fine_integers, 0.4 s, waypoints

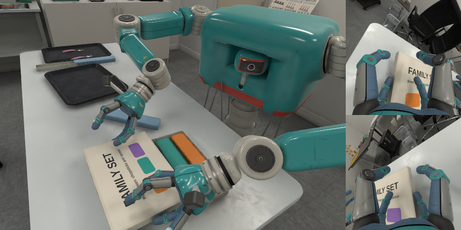R 640 -74 100, 86 8 -50, -49 -6 -87, 75, tips 0 -44 123, 44 0 123, 0 44 123, -43 0 123. L 696 156 99, 72 -47 -51, 42 -29 86, 75, tips 0 43 123, 44 0 123, 0 -45 123, -44 0 123. Base. Camera 825 326 455, -60 -56 -57, -71 70 6
63998,-7436,9998,-16536,14826,-8693,7483,0,-4384,12321,4370,0,12310,0,4439,12303,-4349,0,12316,69641,15575,9921,19102,10228,5882,7511,0,4343,12257,4365,0,12275,0,-4508,12305,-4409,0,12327,0,0,0

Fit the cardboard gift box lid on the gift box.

60813,-6300,10161,-16238,15265,-8826,7191,0,-4401,12244,4358,0,12314,0,4109,12301,-4394,0,12390,67253,15860,10103,19155,9765,5502,7114,0,4335,12259,4374,0,12268,0,-4092,12406,-4457,0,12322,-2,-2,-2
